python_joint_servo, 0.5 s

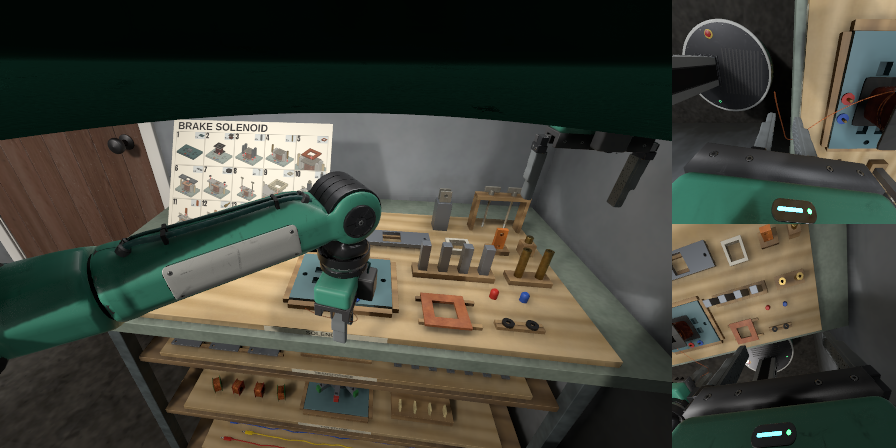R joints 21 29 -20 108 37 -115 29, 523 -285 254, 0 0 -100, 0 -100 0, 110. L joints 7 13 -51 103 14 -96 137, 364 33 71, 1 -1 -100, 100 -10 1, 26. Torso joints 945. Base. Camera 37 -23 448, 85 18 -50, 20 -98 0
right.servo_j([0.365, 0.504, -0.347, 1.883, 0.647, -2.009, 0.498])
right.gripper.move(0.110)
left.servo_j([0.124, 0.231, -0.893, 1.793, 0.239, -1.672, 2.393])
left.gripper.move(0.026)
torso.move(0.945)
base.move(0.000, 0.000, 0.000)

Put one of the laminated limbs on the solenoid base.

right.servo_j([0.366, 0.503, -0.349, 1.882, 0.647, -2.009, 0.499])
left.servo_j([0.175, 0.285, -0.868, 1.996, 0.324, -1.865, 2.321])
